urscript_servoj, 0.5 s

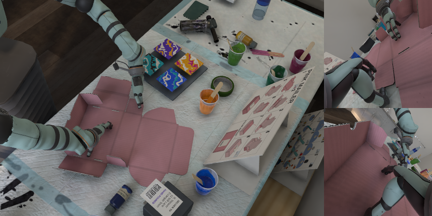R joints 92 40 -126 83 2 16 74, 488 -99 2, 1 1 -100, 21 98 1, 81, tips 12 -26 94, 17 103 95, 4 107 93. L joints 51 37 -54 66 109 -40 -42, 573 107 4, 11 -21 -97, -46 85 -24, 29, tips 12 -11 91, 13 -69 92, 5 -36 62. Torso joints 246. Base. Camera 818 -623 1089, -11 56 -82, 96 26 5
servoj([1.6007, 0.6935, -2.2041, 1.4505, 0.0392, 0.2713, 1.2830]) # right
rq_move(0) # right
set_thumb([0.012, -0.026, 0.094]) # right
set_index([0.017, 0.103, 0.095]) # right
set_middle([0.004, 0.107, 0.093]) # right
servoj([0.8838, 0.6452, -0.9445, 1.1589, 1.8958, -0.6992, -0.7247]) # left
rq_move(163) # left
set_thumb([0.012, -0.011, 0.091]) # left
set_index([0.013, -0.069, 0.092]) # left
set_middle([0.005, -0.036, 0.062]) # left
set_torso([0.246])
set_base([0.000, 0.000, 0.0000])

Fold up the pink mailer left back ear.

servoj([1.5931, 0.6768, -2.2143, 1.4306, 0.0376, 0.2783, 1.2857]) # right
set_thumb([0.013, -0.021, 0.097]) # right
set_index([0.018, 0.101, 0.096]) # right
set_middle([0.004, 0.104, 0.095]) # right
servoj([0.8916, 0.6293, -0.9474, 1.1484, 1.8881, -0.6946, -0.7182]) # left
rq_move(158) # left
set_thumb([0.013, -0.009, 0.091]) # left
set_middle([0.005, -0.036, 0.063]) # left
set_torso([0.245])
set_base([0.000, 0.000, -0.0001])
